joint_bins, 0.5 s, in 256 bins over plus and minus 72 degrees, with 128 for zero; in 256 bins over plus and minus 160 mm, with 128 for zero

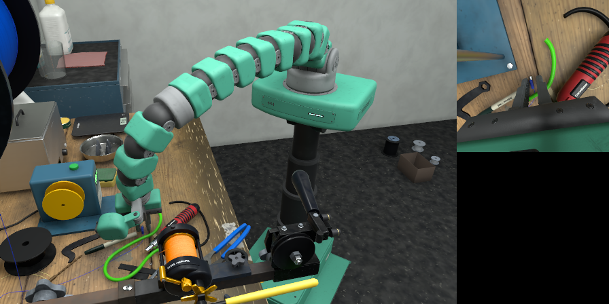R joints -3 30 10 5 -11 25 -58, 699 -186 16, -15 -14 -98, -69 72 1, 16. Torso joints 487. Camera 1239 422 736, -72 -45 -53, -53 85 0

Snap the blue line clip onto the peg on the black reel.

128 128 128 128 128 128 128 38 128
